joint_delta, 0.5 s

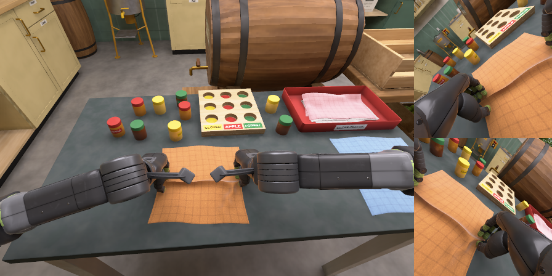R joints 80 45 -93 130 -145 82 -92, 420 -117 15, 1 2 -100, 100 4 1, 10, tips 15 33 124, 21 57 125, 4 59 125, -12 53 122, -28 55 110. L joints 56 38 -68 129 28 -94 73, 419 99 16, 1 -3 -100, -100 5 -1, 24, tips 15 -27 124, 21 -66 125, 4 -66 125, -13 -66 122, -28 -68 110. Torso joints 244. Base. Head -3 42. Camera 117 -5 512, 68 -4 -73, -5 -100 0

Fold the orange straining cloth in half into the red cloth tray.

R501495502499507503500499t500502500i500498499m500499500r500499500l501499500 L502500504497509499497498t500498500i500502500m500503500r500502499l501502500 B500500500
